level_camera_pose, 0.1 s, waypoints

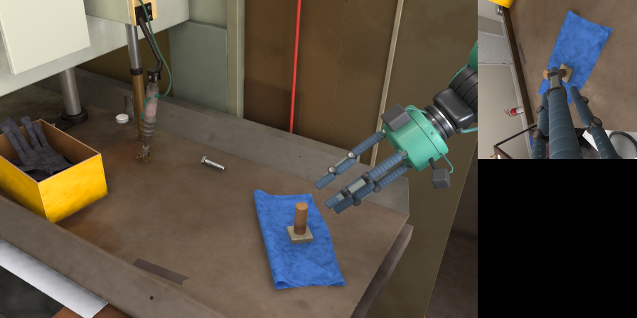R 164 524 698, -78 62 -14, 14 39 91, 47. Camera 610, 0 54 84, 100 0 0
R541631424422562486514539591047

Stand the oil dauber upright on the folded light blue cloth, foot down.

R548624426423562485514539591067
